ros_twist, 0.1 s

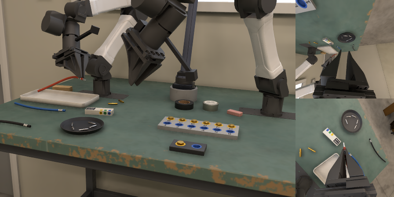R 255 -270 114, 49 28 -82, 85 -37 38, 6. L 399 -38 144, -5 -65 -76, 94 -29 19, 20. Camera 1101 224 309, -92 -30 -27, -32 95 2

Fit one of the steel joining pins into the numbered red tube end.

right_twist: {linear: {x: -0.130, y: -0.100, z: -0.040}, angular: {x: 0.32, y: 0.81, z: -0.30}}
right_gripper: {position: 0.005}
left_twist: {linear: {x: 0.002, y: 0.005, z: 0.001}, angular: {x: 0.00, y: 0.00, z: 0.00}}
left_gripper: {position: 0.020}
